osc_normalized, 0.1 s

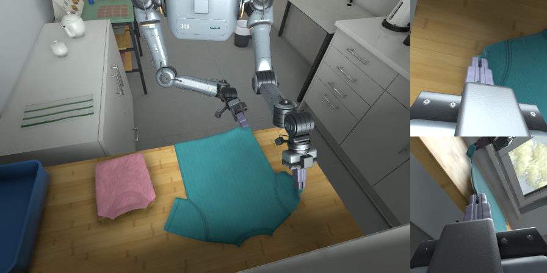R 462 208 906, 95 31 0, 10 -32 94, 3. L 745 362 939, 55 18 -82, 31 -95 0, 3. Base. Camera 1103 42 1600, -63 0 -77, -4 100 3

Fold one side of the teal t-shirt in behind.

[0.003, -0.011, 0.018, 0.080, 0.020, 0.000, 0.99, 0.004, -0.018, 0.031, 0.000, 0.000, 0.000, 0.88, 0.000, 0.000, 0.000]
